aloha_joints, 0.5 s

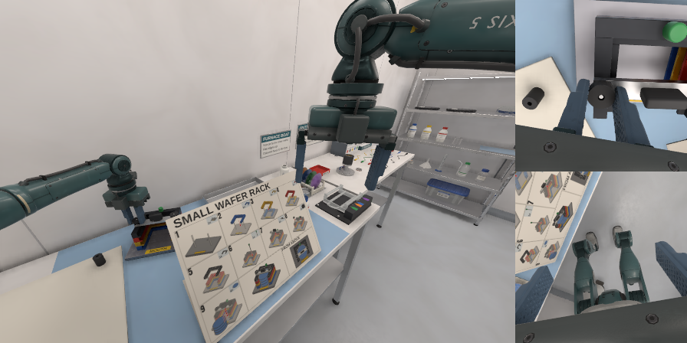R joints 133 20 -102 86 -50 96 -116, 413 -56 376, 0 0 -100, 0 -100 0, 110. L joints 87 69 -89 69 89 -88 17, 481 527 112, 0 0 -100, 27 -96 0, 26. Torso joints 412. Base. Camera 119 19 521, 88 19 -44, 21 -98 0
[1.514, 1.197, -1.545, 1.210, 1.560, -1.541, 0.291, 0.24, 2.326, 0.348, -1.787, 1.507, -0.873, 1.683, -2.021, 1.00, 0.412, 0.000, 0.000, 0.000]

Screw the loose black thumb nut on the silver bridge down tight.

[1.526, 1.194, -1.561, 1.209, 1.563, -1.536, -0.416, 0.00, 2.326, 0.348, -1.788, 1.506, -0.873, 1.684, -2.022, 1.00, 0.411, 0.000, 0.000, 0.000]
